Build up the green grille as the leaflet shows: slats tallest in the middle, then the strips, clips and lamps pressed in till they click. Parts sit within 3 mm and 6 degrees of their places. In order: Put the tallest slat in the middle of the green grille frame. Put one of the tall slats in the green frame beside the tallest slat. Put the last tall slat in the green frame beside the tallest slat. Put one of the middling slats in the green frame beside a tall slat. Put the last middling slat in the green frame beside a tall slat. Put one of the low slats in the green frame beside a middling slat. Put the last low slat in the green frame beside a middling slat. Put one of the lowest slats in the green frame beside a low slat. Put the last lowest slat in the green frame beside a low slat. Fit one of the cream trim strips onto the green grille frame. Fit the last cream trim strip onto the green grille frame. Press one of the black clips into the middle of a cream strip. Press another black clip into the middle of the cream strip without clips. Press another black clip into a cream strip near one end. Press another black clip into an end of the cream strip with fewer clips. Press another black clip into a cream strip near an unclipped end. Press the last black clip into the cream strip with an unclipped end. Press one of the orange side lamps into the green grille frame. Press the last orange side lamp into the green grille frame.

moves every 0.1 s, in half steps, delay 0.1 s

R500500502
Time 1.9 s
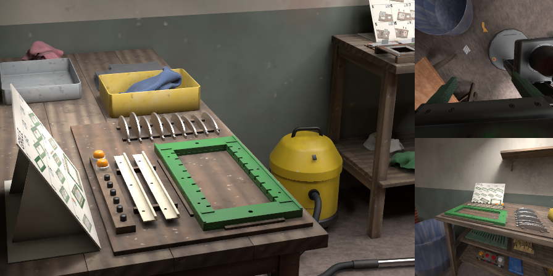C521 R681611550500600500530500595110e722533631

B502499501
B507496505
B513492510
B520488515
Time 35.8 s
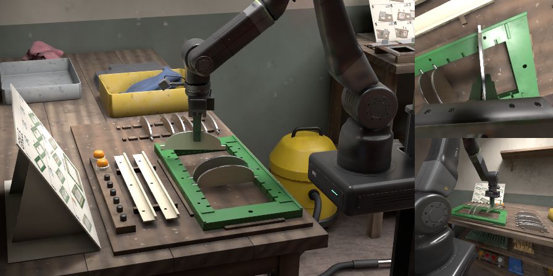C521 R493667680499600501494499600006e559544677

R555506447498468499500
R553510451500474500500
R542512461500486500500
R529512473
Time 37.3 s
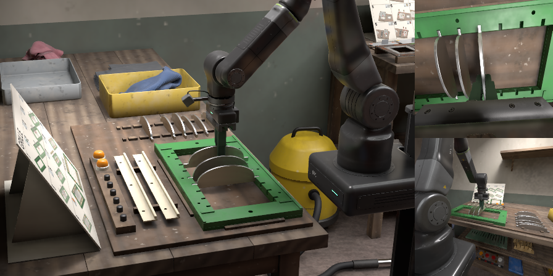C521 R507671666500600500471500596006e566541671

R500512500
R502516501
R502514501
R502512501
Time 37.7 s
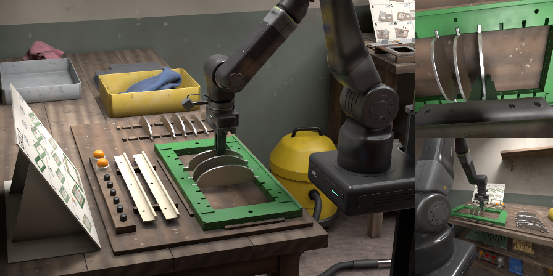C521 R507674666500600500471500596006e564542670

R502512501
R502508501
hold
hold
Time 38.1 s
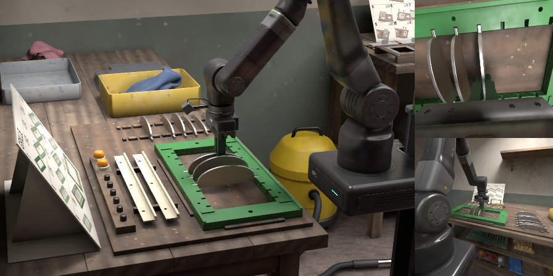C521 R507676666500600500471500596006e562543669

R502500501500500500510
R502500501500500500507
hold
hold
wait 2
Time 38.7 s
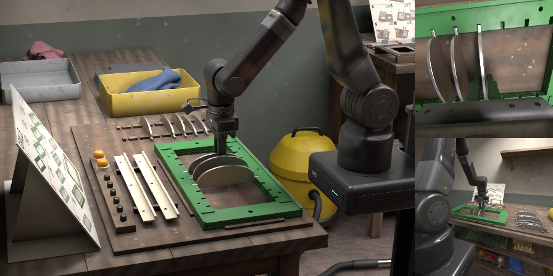C521 R507676666500600500471500596013e562543669

R502492501
R502482501
R502470501500500500511
R502460501
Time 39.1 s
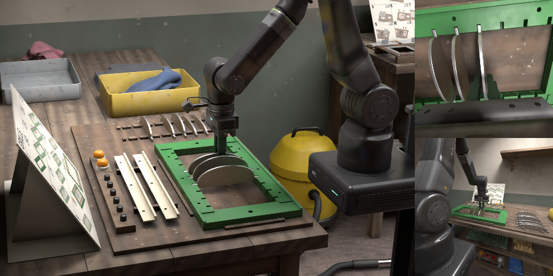C521 R507675666500600500471500596013e564543670

R494460508500502500500
R483470525500508500500
R471480542500518500500
R462490553500530500500
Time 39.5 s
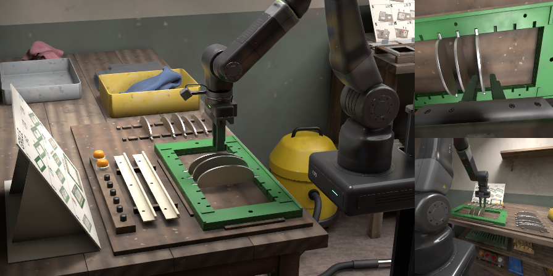C521 R505667669500600500474500596024e568540673

R457496560500536500500
R457498560500538500500
R459500561502536501500
R457502560502536501500
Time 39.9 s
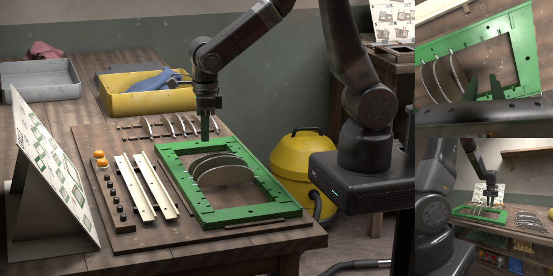C521 R496665681500600499499501600024e562542677

R458502558500538500500
R458502558500538500500
R459502561501536503500
R459504561502536501500
